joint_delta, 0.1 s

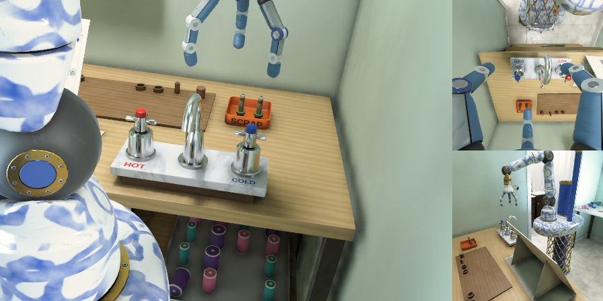R joints 65 0 39 112 0 68 -86, 373 -154 1142, 0 0 -100, 51 86 0, 119, tips 0 -68 147, 58 34 146, -58 34 146. Torso joints 584. Base. Camera -282 -191 1372, 85 4 -52, 11 -99 10

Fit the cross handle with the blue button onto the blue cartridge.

done
